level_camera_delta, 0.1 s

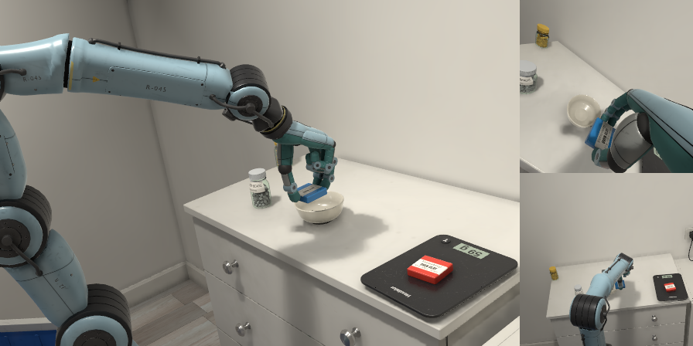R 28 436 1072, 0 100 1, 78 0 62, 51, tips 18 21 148, 28 89 149, 8 89 149, -12 49 68, -25 48 61. Camera 552, -5 34 94, 99 16 0

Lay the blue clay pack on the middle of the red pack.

R545500444499499500485t500511499i499495499m500495499r500501499l500500500
